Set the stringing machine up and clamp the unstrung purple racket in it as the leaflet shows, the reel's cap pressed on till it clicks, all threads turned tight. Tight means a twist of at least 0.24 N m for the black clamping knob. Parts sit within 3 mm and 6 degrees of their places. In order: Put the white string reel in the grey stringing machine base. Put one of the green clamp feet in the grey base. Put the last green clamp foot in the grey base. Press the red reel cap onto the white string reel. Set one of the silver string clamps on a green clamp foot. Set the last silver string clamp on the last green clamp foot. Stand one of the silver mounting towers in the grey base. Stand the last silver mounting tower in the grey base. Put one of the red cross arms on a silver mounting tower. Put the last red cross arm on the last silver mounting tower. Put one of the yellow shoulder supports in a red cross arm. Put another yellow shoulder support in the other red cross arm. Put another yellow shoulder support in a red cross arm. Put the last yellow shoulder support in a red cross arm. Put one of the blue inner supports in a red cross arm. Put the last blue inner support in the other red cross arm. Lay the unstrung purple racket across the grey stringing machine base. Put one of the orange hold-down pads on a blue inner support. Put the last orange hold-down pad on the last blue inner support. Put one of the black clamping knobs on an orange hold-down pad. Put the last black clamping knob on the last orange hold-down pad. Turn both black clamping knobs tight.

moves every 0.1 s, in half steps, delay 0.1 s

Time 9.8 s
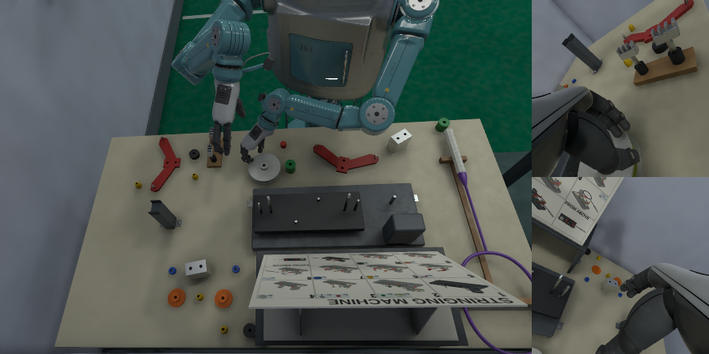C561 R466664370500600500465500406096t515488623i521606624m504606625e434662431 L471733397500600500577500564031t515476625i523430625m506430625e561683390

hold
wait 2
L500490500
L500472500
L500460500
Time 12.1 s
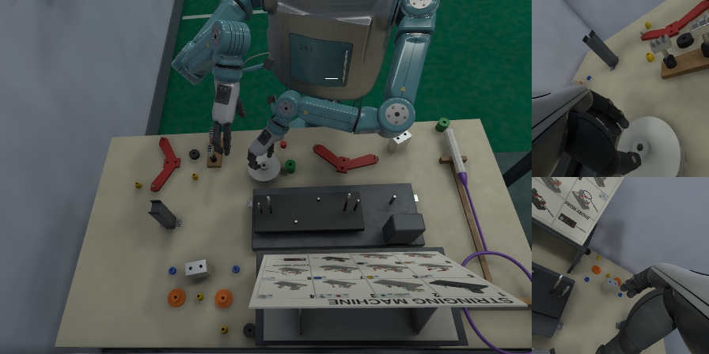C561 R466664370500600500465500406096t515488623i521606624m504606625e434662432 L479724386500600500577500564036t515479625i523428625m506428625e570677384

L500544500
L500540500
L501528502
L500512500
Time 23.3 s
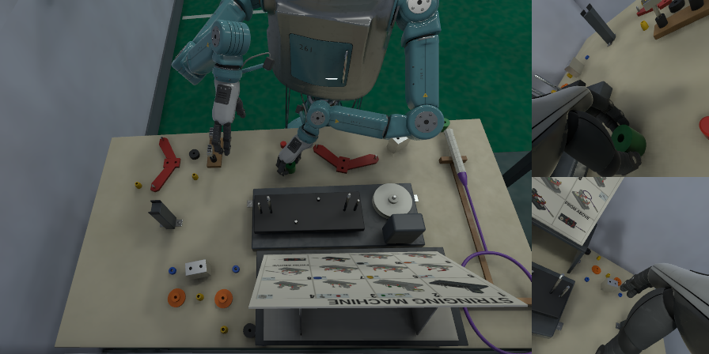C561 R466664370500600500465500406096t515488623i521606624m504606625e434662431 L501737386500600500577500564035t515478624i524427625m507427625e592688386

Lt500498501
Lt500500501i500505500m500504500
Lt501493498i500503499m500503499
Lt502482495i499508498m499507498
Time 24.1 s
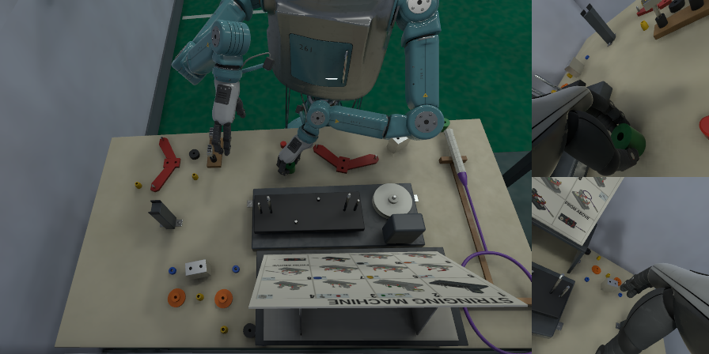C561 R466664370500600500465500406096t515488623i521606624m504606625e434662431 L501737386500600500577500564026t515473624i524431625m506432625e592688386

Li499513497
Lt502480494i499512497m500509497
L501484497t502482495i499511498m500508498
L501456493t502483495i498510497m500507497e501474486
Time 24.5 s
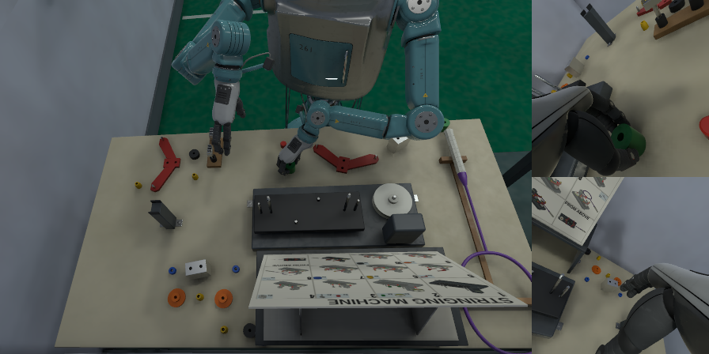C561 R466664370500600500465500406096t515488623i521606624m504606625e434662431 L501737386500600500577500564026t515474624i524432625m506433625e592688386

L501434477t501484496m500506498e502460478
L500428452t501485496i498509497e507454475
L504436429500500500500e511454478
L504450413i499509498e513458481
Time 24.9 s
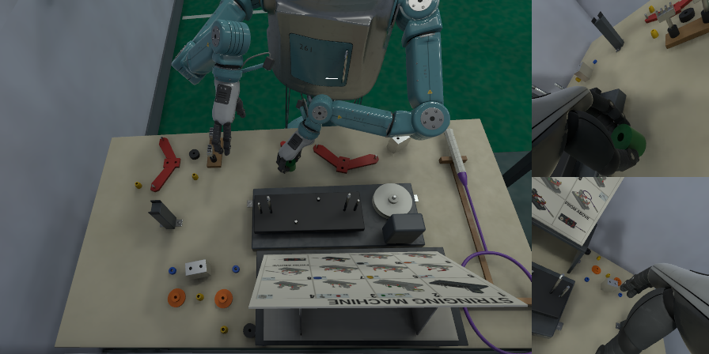C561 R466664370500600500465500406096t515488623i521606624m504606625e434662432 L501725381500600500577500564027t515474624i524432625m506433625e593681382

L504462406499500503500t502484496e511464487
L503468404t502483496i499510498
L503470404
L505472403t502484496
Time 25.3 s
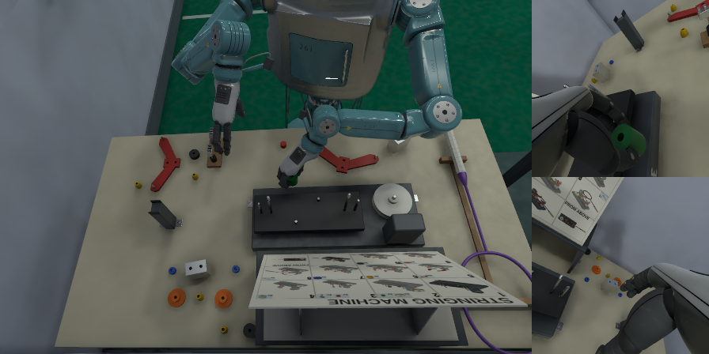C561 R466664370500600500465500406096t515488623i521606624m504606625e434662432 L502716361499600500577501564027t515474624i524432625m506433625e595673379

L503472404
L504472408t502485496i498509498
L502474418t502486496m500505498
L504478429
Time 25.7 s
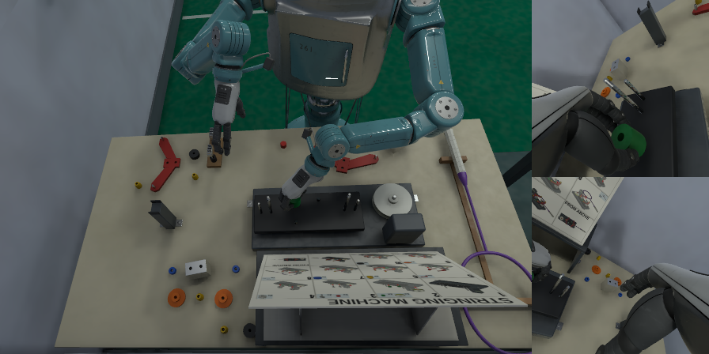C561 R466664370500600500465500406096t515488623i521606624m504606625e434662432 L503710341499600500577500564027t515474624i524432626m506433625e592668377

L502484451
L502494478
hold
hold
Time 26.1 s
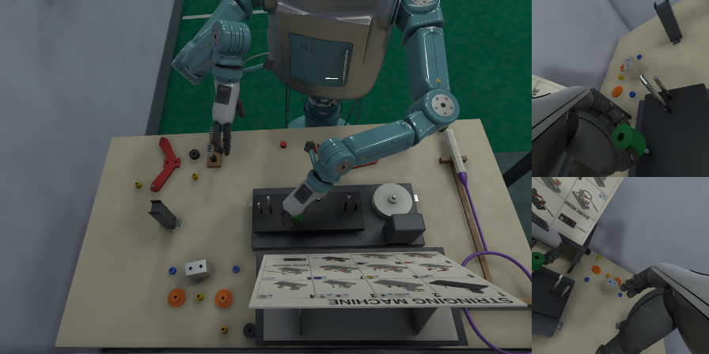C561 R466664370500600500465500406096t515488623i521606624m504606625e434662432 L504707331499600500577501564027t515474624i524432626m506432625e588665377

L500500500498500501500
Lt502485496m500506498
hold
L500504500
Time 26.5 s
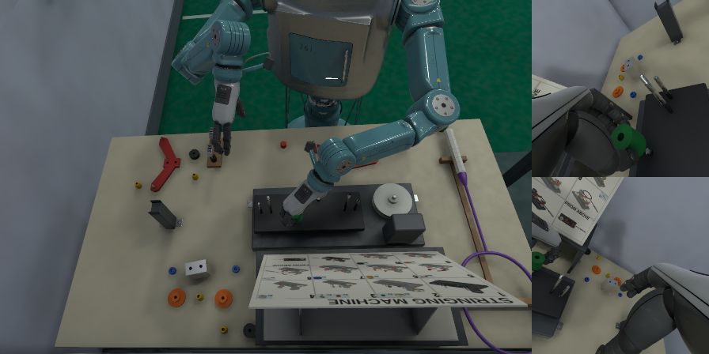C561 R466664370500600500465500406096t515488623i521606624m504606625e434662432 L504707331499600499577502564027t515474624i524432626m506432625e589665377

L500520500
L501538502501500502500
L501542502e506516503
L502532499499500503500e505510502
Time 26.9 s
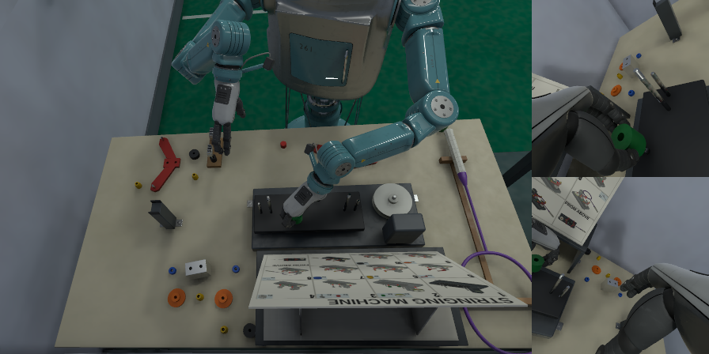C561 R466664370500600500465500406096t515488623i521606624m504606625e434662432 L504711331498600500577502564027t515474624i524432626m506432625e589667377

L502520499
L500514500
L500512500
L500510500
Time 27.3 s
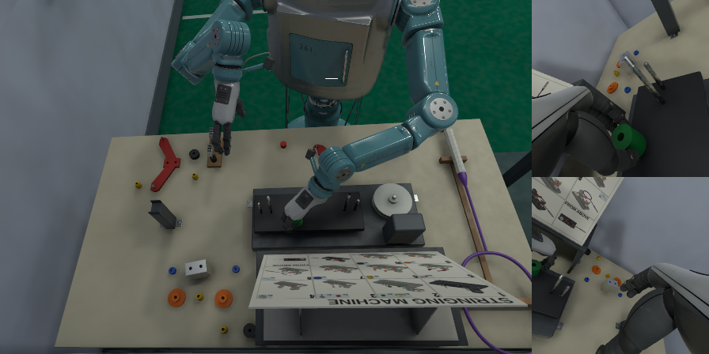C561 R466664370500600500465500406096t515488623i521606624m504606625e434662432 L504716331497600499577503564027t515474624i524432626m506432625e590669378

hold
hold
hold
L500506500
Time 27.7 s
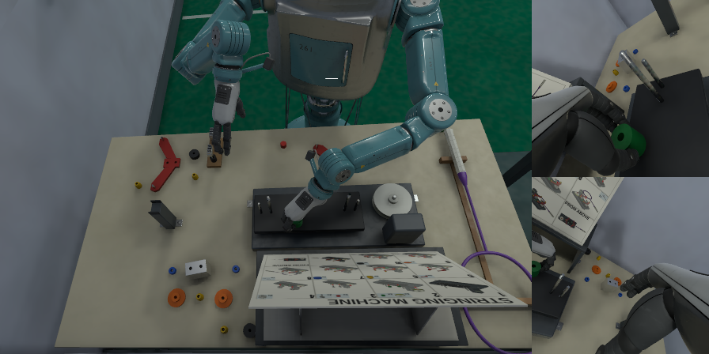C561 R466664370500600500465500406096t515488623i521606624m504606625e434662432 L504718331497600499577503564027t515474624i524432626m506432625e590670378

L500512500t502489497i499508498m500504499
L500510500t501496499i500503499m500502499
Lt500501500i500499500m500499500
Lt500501500i500498500
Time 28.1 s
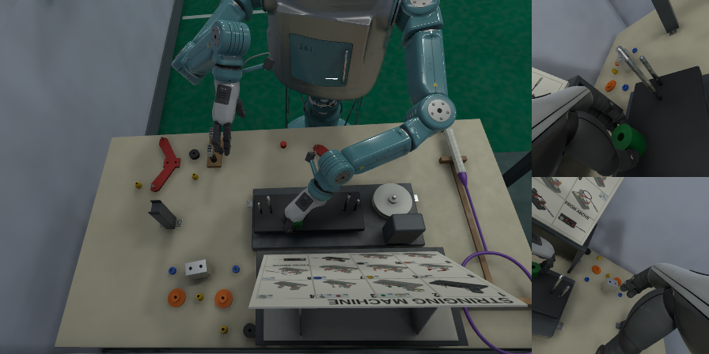C561 R466664370500600500465500406096t515488623i521606624m504606625e434662432 L504719331497600499577503564028t515475624i524431626m506432625e589670378

Lt500502500i500498500m500498500
Lt500502500i500498500m500497500
Lt500506500i500494500m500494500
hold
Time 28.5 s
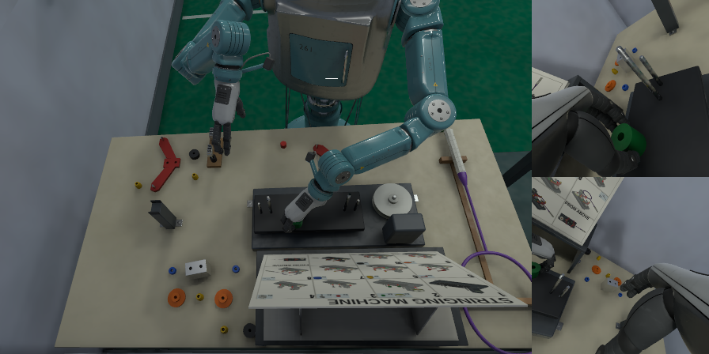C561 R466664370500600500465500406096t515488623i521606624m504606625e434662432 L504719331497600499577503564033t515477624i524429626m506429625e589671378

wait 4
Li500501499m500499500
hold
hold
hold
L501468502t500504500i500496500m500497500
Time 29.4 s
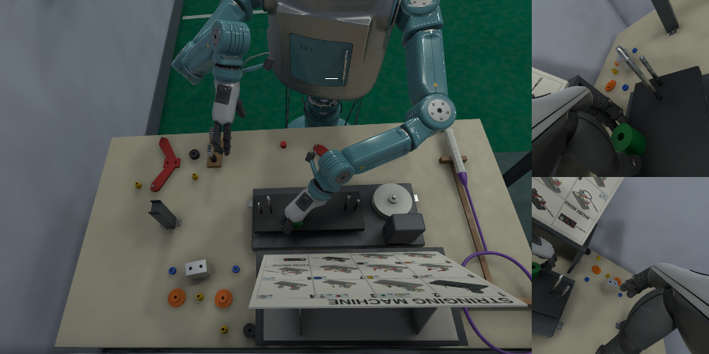C561 R466664370500600500465500406096t515488623i521606624m504606625e434662432 L504719331497600499577503564043t515482624i524425625m506424625e589671378

L507438505500502500500
L536440523500508500500
L565462542500512500500
L585482553502512499500
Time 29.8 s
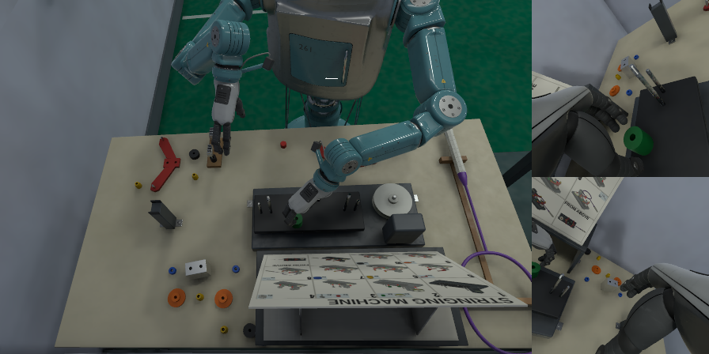C561 R466664370500600500465500406096t515488623i521606624m504606625e434662432 L509709334497600499579503561049t515485624i524421625m506421625e594667377

L590494558502514499500
L590500558502514499500e602490527
L593502556502514499500
L595500550503514501500
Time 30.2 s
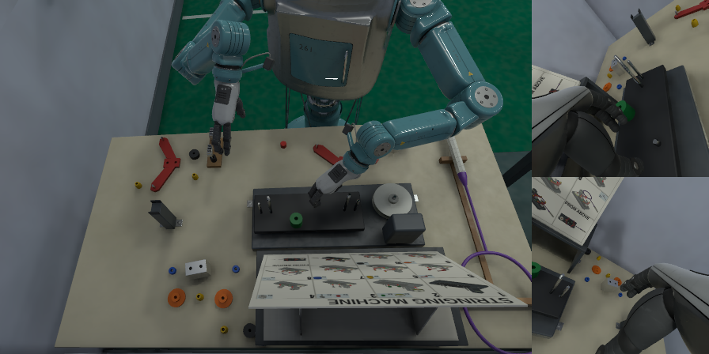C561 R466664370500600500465500406096t515488623i521606624m504606625e434662432 L527708346497600499585503553050t515486624i524421625m506421625e615666381

L599500545503514501500
L601500537502514499500
L603500529502514499500
L606500521502514499500
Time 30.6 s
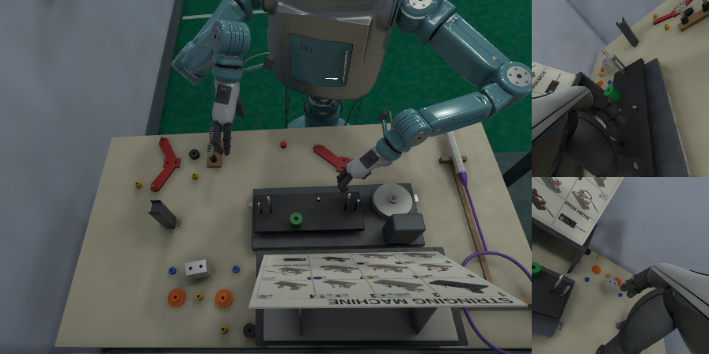C561 R466664370500600500465500406096t515488623i521606624m504606625e434662432 L548707355497600500589503545050t515486624i524421625m506421625e635663392

L606502514502514499500
L606500505500514500500
L606500498500514500500
L608500492502514499500
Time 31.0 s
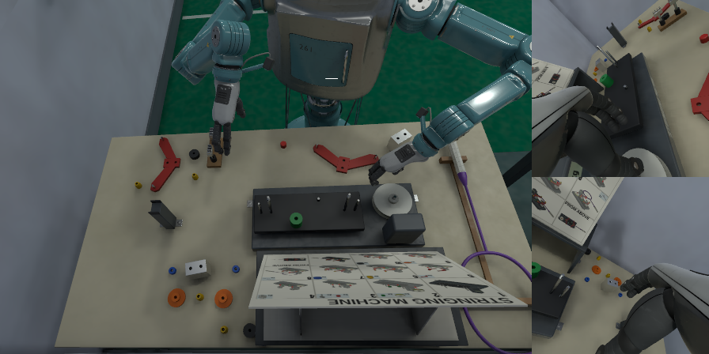C561 R466664370500600500465500406096t515488623i521606624m504606625e434662432 L570707357497600500594503535050t515486624i524421625m506421625e650656406

L606500489502514499500
L603502488502514499500
L597506489500514500500
L573520491499512498500
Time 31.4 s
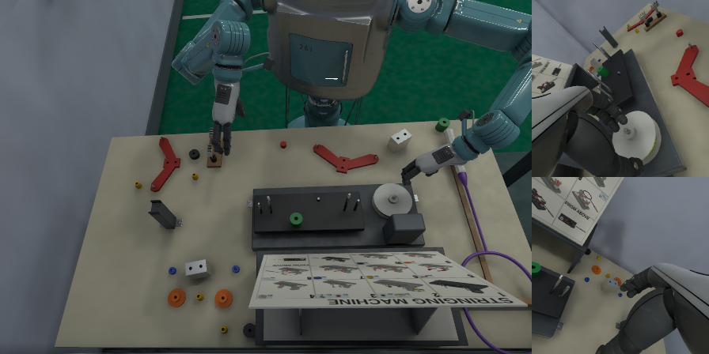C561 R466664370500600500465500406096t515488623i521606624m504606625e434662432 L592708355497600501597503526050t515486624i524421625m506421625e657650415

L545536495499510498500
L520530498
L506512499
hold
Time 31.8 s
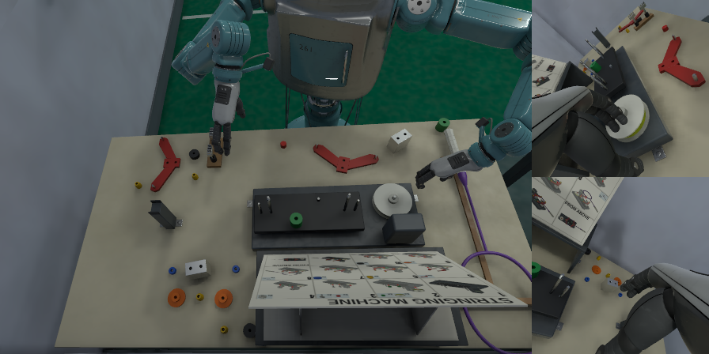C561 R466664370500600500465500406096t515488623i521606624m504606625e434662432 L601713355497600501598503520050t515486624i524421625m506421625e658649417

hold
hold
B500497504
B499486515
B498472530
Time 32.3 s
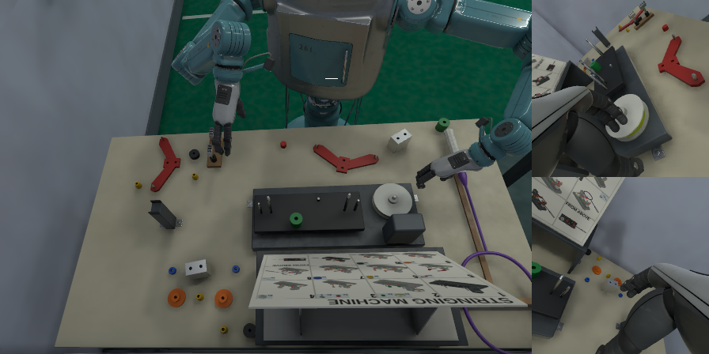C561 R467664369500600500466500406096t515488623i521606624m504606625e434662431 L601713355497600501598503521050t515486624i524421625m506421625e658649418

B497459543
B497449553
B497443560
B497443562
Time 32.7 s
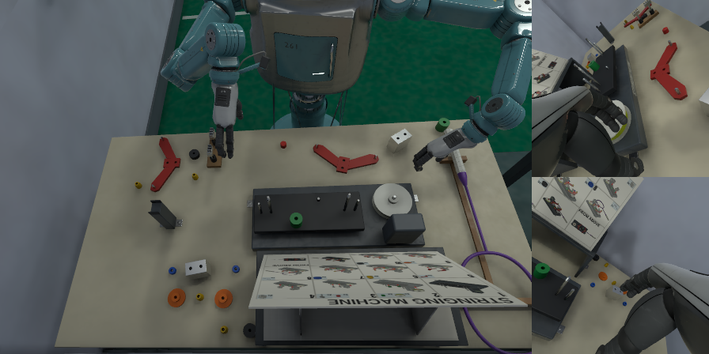C561 R467664368500600500480500402096t515488623i521606624m504606625e427662425 L602713373497600500594503535050t515486624i524421625m506421625e650649439

B498446558
B498453550
B498464539
L502502499 B498477526
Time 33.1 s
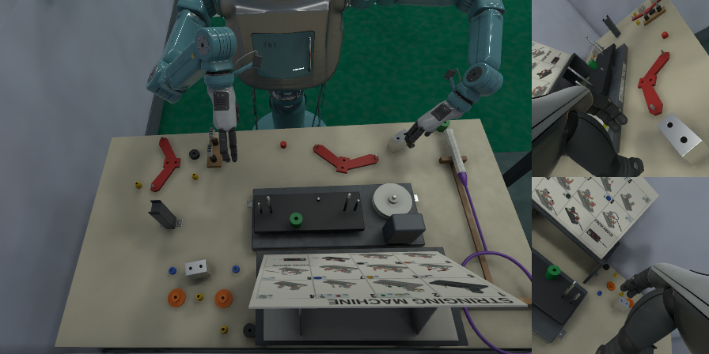C561 R467664365500600500496500400096t515488623i521606624m504606625e418662414 L599713393497600499586503550050t515486624i524421625m506421625e635649468

B499491511
hold
hold
hold
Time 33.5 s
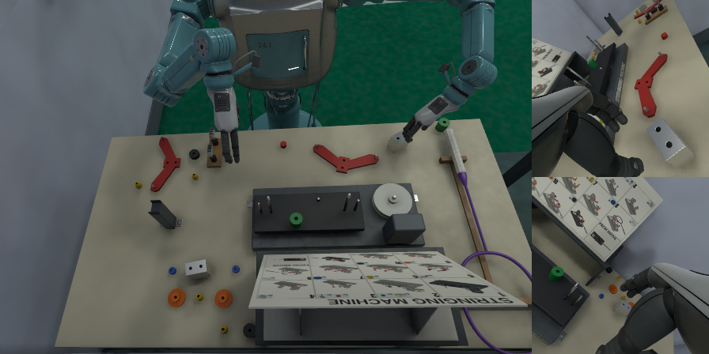C561 R468664365500600500500500400096t515488623i521606624m504606625e416662411 L599713397497600499585503553050t515486624i524421625m506421625e631649475

hold
hold
hold
L523508517500504500500
L548516533499508498500
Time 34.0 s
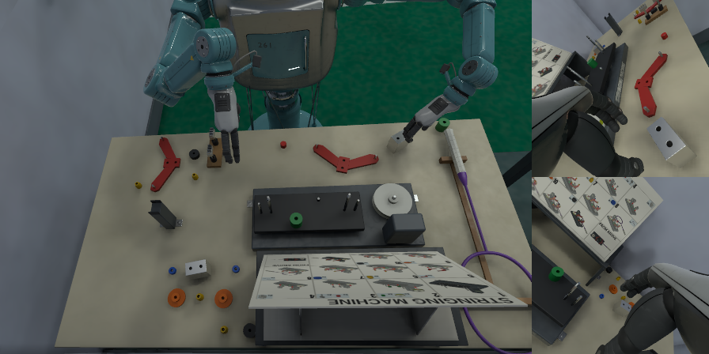C561 R468664365500600500500500400096t515488623i521606624m504606625e416662411 L599713397497600500585503553050t515486624i524421625m506421625e631649475

L568522544499512498500
L574526550501514497500
L578528553501514497500
L578528553502512499500
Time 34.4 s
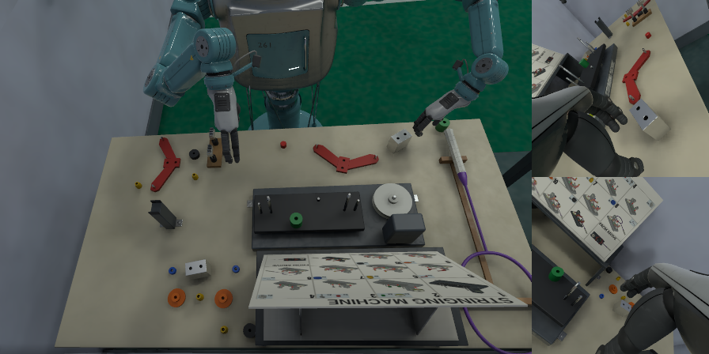C561 R468664365500600500500500400096t515488623i521606624m504606625e416662411 L612717405498600499589502546050t515486624i524421625m506421625e631646480

L577526551502512499500
L570524548501512497500
L560522542501512497500
L549516534501510497500
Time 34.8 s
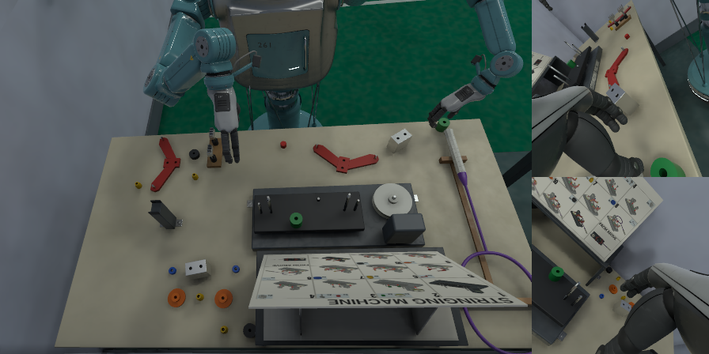C561 R468664365500600500500500400096t515488623i521606624m504606625e416662411 L627722416499600500593501538050t515486624i524421625m506421625e631645482

L530510520
hold
hold
hold
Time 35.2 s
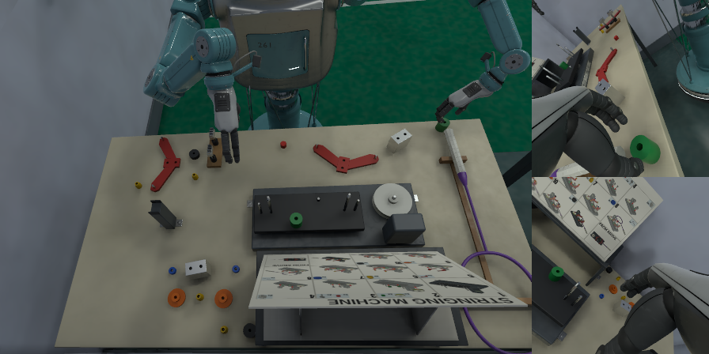C561 R468664365500600500500500400096t515488623i521606624m504606625e416662411 L634725421500600500594500534050t515486624i524421625m506421625e631645482

hold
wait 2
L501500497
hold
L500500500
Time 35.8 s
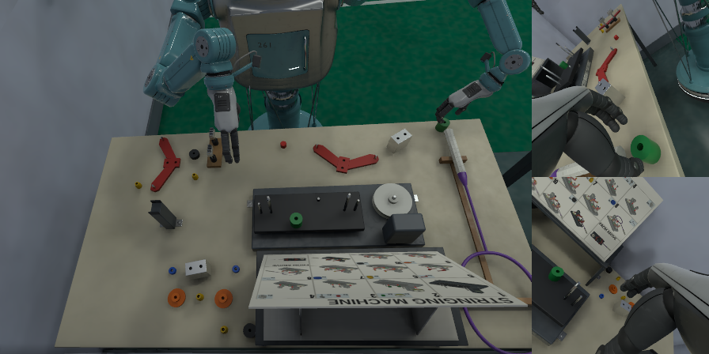C561 R468664365500600500500500400096t515488623i521606624m504606625e416662411 L634725420500600500594500534050t515486624i524421625m506421625e631645481

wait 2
L500530500t501497500
L498556501t501493500i499503501m500503500
L498560501t501498500i500500501m501500500
L500546500t500494500i499503500m500503500
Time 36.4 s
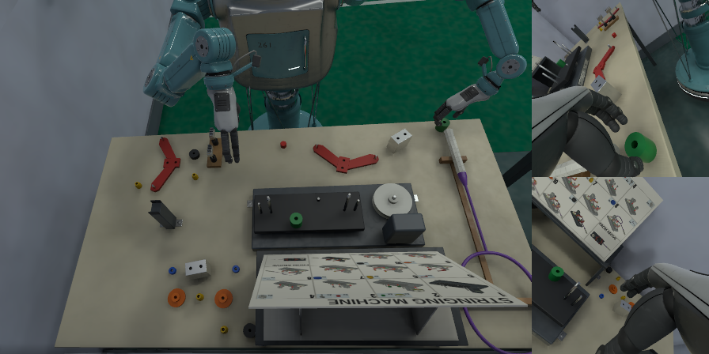C561 R468664365500600500500500400096t515488623i521606624m504606625e416662411 L634730420500600500594500534047t515483624i524421625m506422625e631648479

L500526500t500502500i500501500m500501500
L500510500m500501500
hold
Lt500498500i500503500m500502500
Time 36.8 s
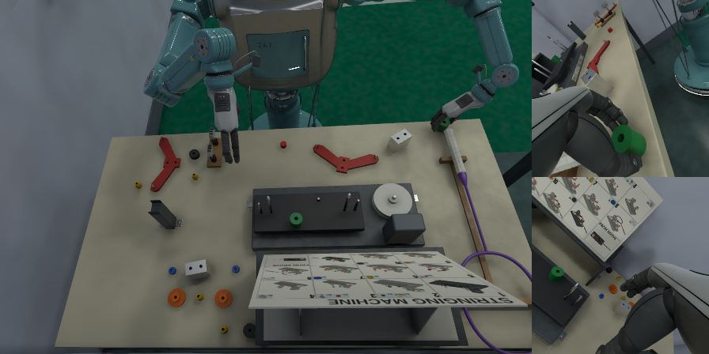C561 R468664365500600500500500400096t515488623i521606624m504606625e416662411 L634737420500600500594500534043t515482624i524423625m506424625e631651477

Lt500492500i500508500m500508500
Lt500498500i500501500m500501500
Lt501489498i500505499m500505499
Lt500498500i500504500m500503500
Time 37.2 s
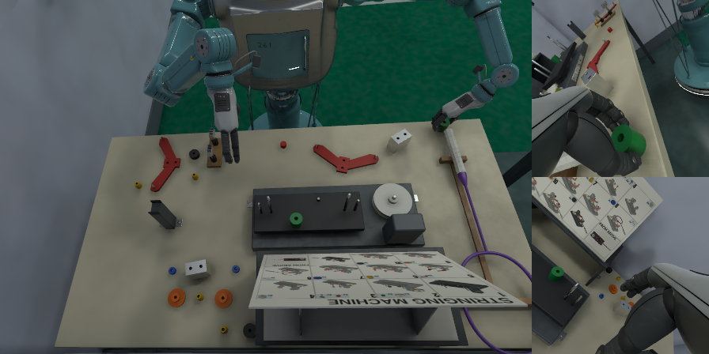C561 R468664365500600500500500400096t515488623i521606624m504606625e416662411 L634737420500600500594500534035t515478624i524428626m506428625e631651477

Lt500498500
Li500501500m500500501
Lt501487497i499504498m500504498
Lt502476493i499509497m500509496
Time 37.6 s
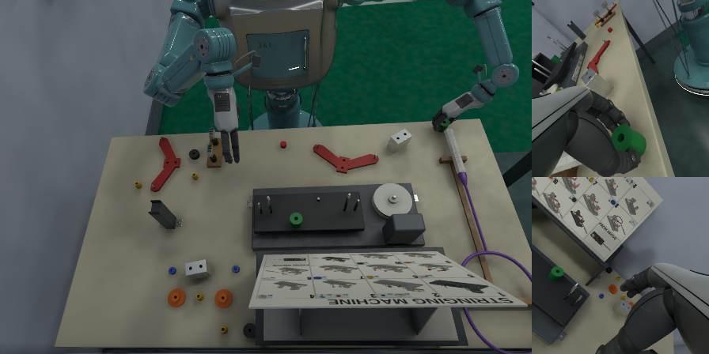C561 R468664365500600500500500400096t515488623i521606624m504606625e416662411 L634737420500600500594500534031t515476624i524430625m506430625e631651477

Lt503472491i499512497m499512495
Lt502475492i499513497
Lt502474491i498515496m500513495
Lm500513496
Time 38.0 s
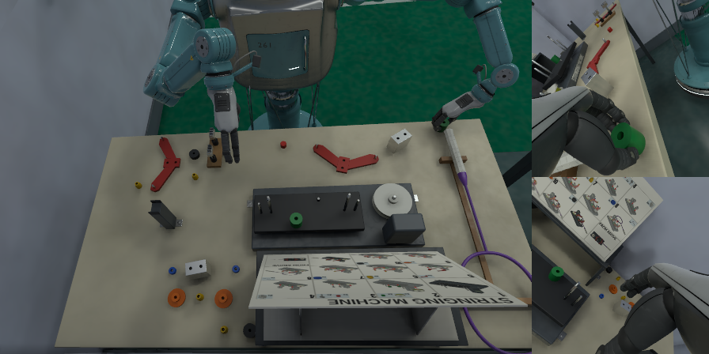C561 R468664365500600500500500400096t515488623i521606624m504606625e416662411 L634737420500600500594500534026t516472623i525430625m505431624e631651477

Lt502476491m500512496
Lt503477492i498514497
Lt503478493m500511497
L496482500t502479493i498513497m500510497
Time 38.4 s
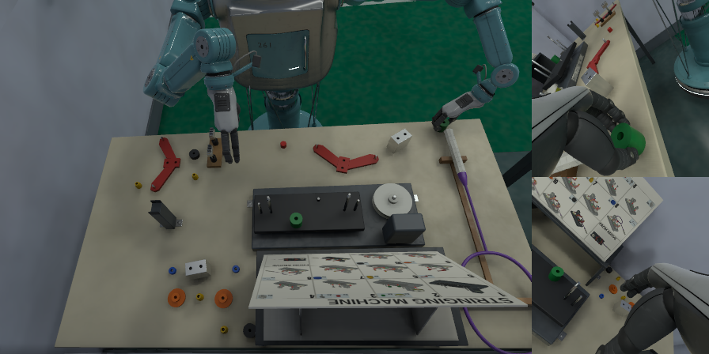C561 R468664365500600500500500400096t515488623i521606624m504606625e416662411 L634737420500600500594500534026t515472624i525430625m506432624e631651477

L489448497500498500500t502480494
L466428489t502482494i498511497m501508497
L435432479500496500500t502483495
L410448470t502484495i498510497m500507497
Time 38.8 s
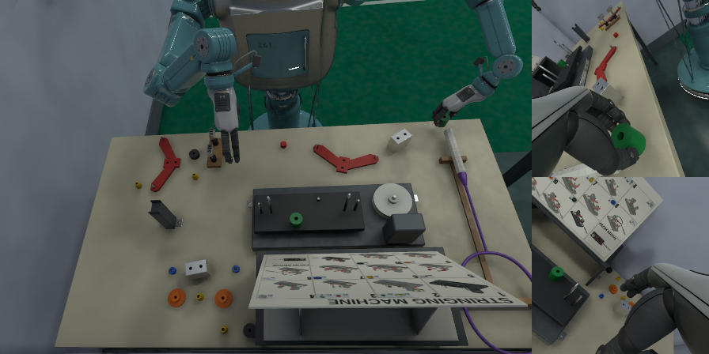C561 R468664365500600500500500400096t515488623i521606624m504606625e416662411 L629726419500600500594500535027t515473624i525430625m506432625e631646481

L397464468501496502500t502487497i498508498m500506498
L392476467t502488497m500505498
L391482465498496501500t502484496i498509498m500506498
L392482462498496501500t502485496
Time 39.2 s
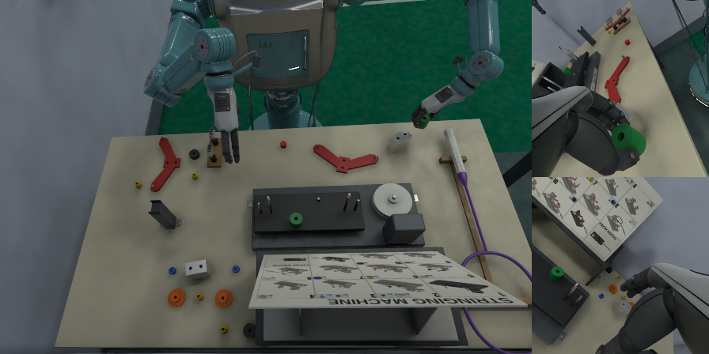C561 R468664365500600500500500400096t515488623i521606624m504606625e416662411 L608719412500600500593499537027t516474624i524430625m506432625e631643483

L392482462499496503500t502482495i498510498m500507498
L394480458499496503500t502484496i499509498m500506499
L397480455501496502500t501486496m500505499
L398482449501496502500
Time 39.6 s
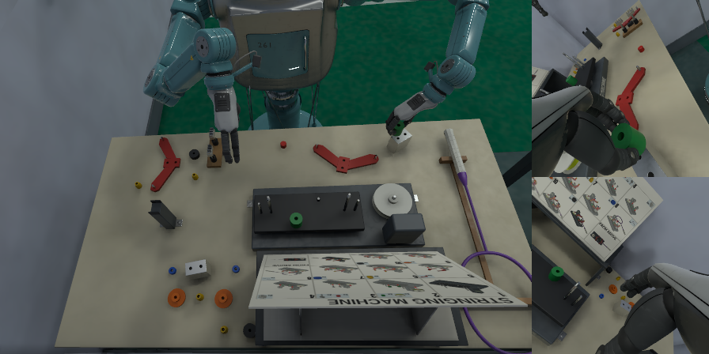C561 R468664365500600500500500400096t515488623i521606624m504606625e416662411 L585715403500600500592500540027t516473624i524430625m506431625e631648476

L400482444498494501500e481546426
L404482439t502487496i498508498e474540416
L406480436498496501500t502485496i498509498m500506498
L411482431501496502500t502487497i498508498m500505498
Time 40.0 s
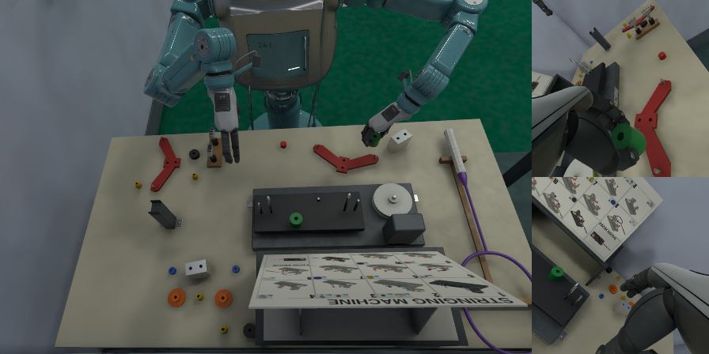C561 R468664365500600500500500400096t515488623i521606624m504606625e416662411 L564712391500600500590500543027t516473624i524430625m506431625e627658461

L415480426501496502500t502484496i499510498m500506498
L417480422498496501500t502485496i499509498
L418482420498496501500t502483495i499510498m500507498
L420482419498496501500t502481494i498512497m500508497
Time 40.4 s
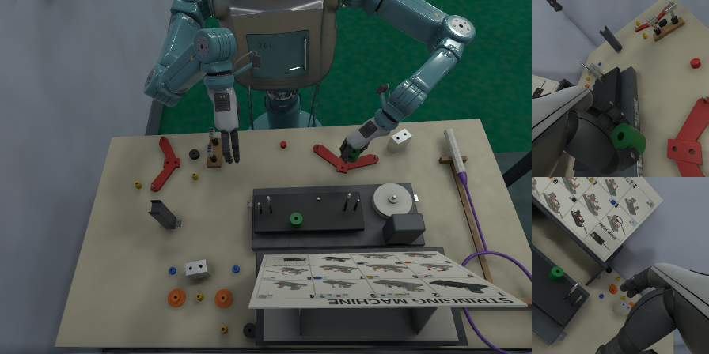C561 R468664365500600500500500400096t515488623i521606624m504606625e416662411 L547708375499600500589501545027t516473624i524430625m506432625e616665441

L422482418500496500500t502480494
L424484419499496498500
L425484420497496499500t502481494e413484434
L436496431498496501500
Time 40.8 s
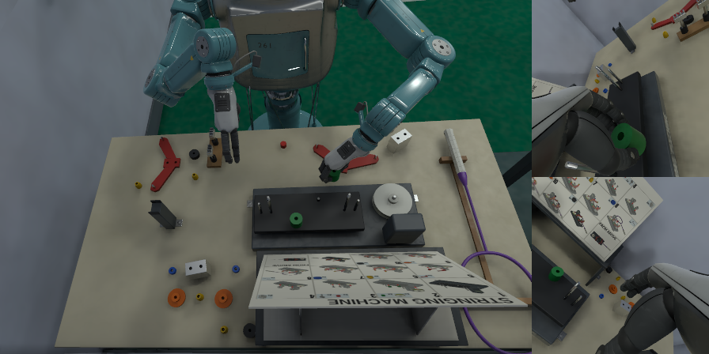C561 R468664365500600500500500400096t515488623i521606624m504606625e416662411 L530704358500600501588500548027t516473624i524430625m506432625e599666423

L455520449498496501500
L474532471
L490520487
Lt502484495i498510497m501506498
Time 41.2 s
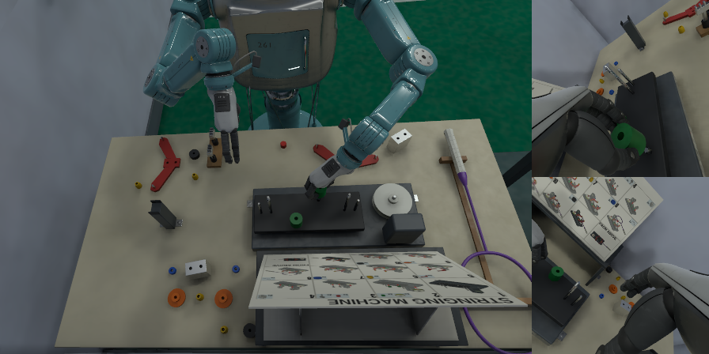C561 R468664365500600500500500400096t515488623i521606624m504606625e416662412 L521707348499600501587500549027t516473624i524430625m506432625e586665416

Lt501488497i498509498m501504499
hold
L502504499t502486496
L502520499498500501500
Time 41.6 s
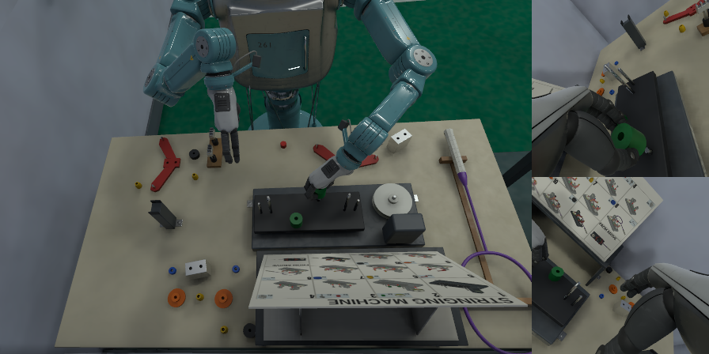C561 R468664365500600500500500400096t515488623i521606624m504606625e416662412 L521707348499600500587501549027t516473624i523430625m506431625e585666416

L503538501
L501542502
L500534500
L500522500
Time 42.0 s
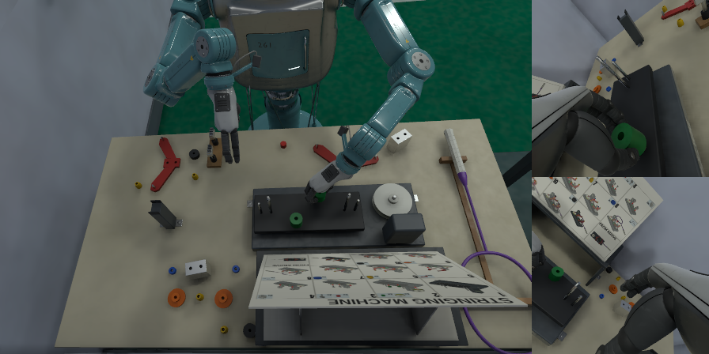C561 R468664365500600500500500400096t515488623i521606624m504606625e416662412 L522714348499600499587501549027t516473624i523430625m507431625e585669417

L500514500
L500510500
L500508500
L500506500
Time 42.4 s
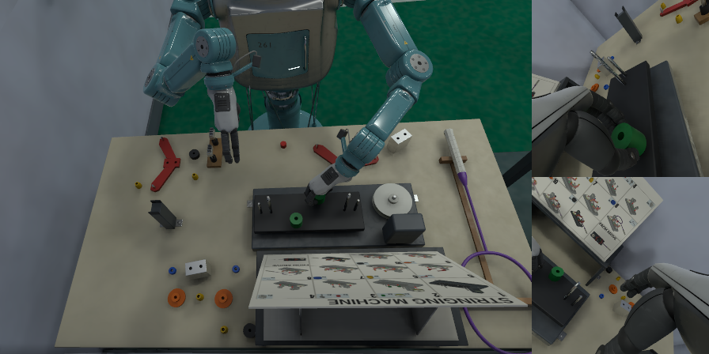C561 R468664365500600500500500400096t515488623i521606624m504606625e416662412 L522717348499600499587501549027t516473624i523430625m507431625e585671417

L500502500
hold
hold
L500506500
L500512500t501489498i499507499m500504499
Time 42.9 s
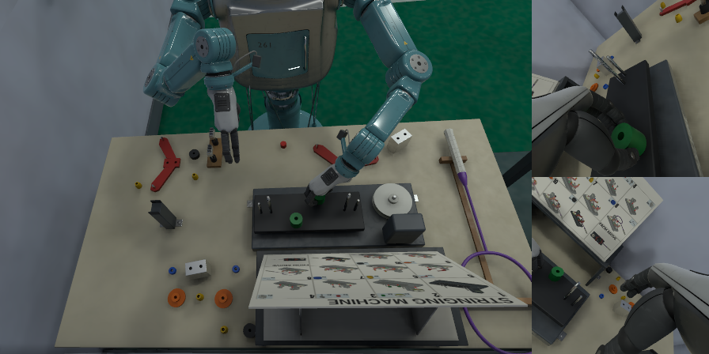C561 R468664365500600500500500400096t515488623i521606624m504606625e416662412 L522718348499600499587501549027t516473624i523430625m507431625e585671417

L500510500t500496500i500502500m500501500
L500504500t500501500i500499500m500499500
Lt500501500
Lt500502500i500498500m500498500
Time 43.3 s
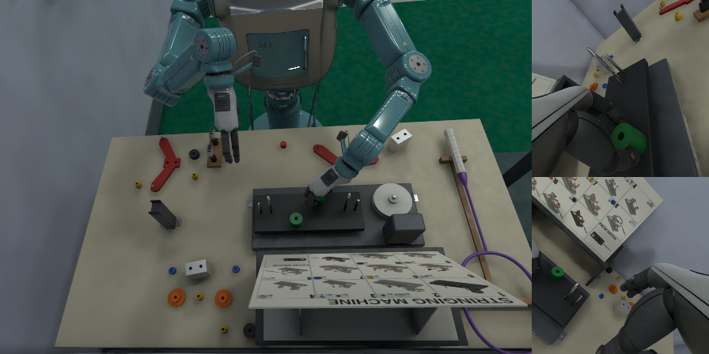C561 R468664365500600500500500400096t515488623i521606624m504606625e416662412 L522719348499600499587501549030t516474624i523429626m506430625e584672417

Lt500502500i500498500m500497500
Lt500506500i500495500m500494500
Li500496500
Lt500505500i500498500m500497500
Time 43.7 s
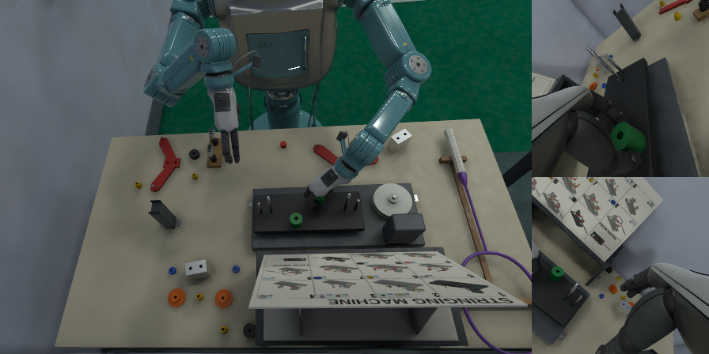C561 R468664365500600500500500400096t515488623i521606624m504606625e416662412 L522720348499600499587501549038t515478624i523425626m506426625e584672417

hold
hold
hold
L498468501500498500500t500498500i500501500m500501500
L496440509t500493499i500504499m500503499
